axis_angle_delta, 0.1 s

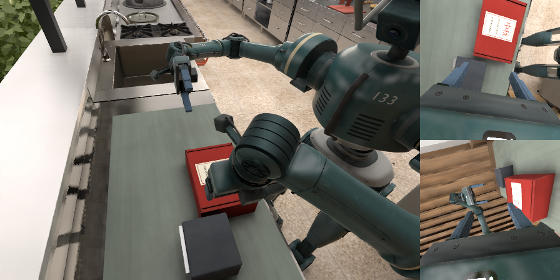R 456 -264 228, 23 95 -21, -6 -21 -98, 76. L 500 43 208, -11 -32 -94, -97 24 3, 90. Base. Camera 677 236 588, -37 -62 -69, -87 48 4

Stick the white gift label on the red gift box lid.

done
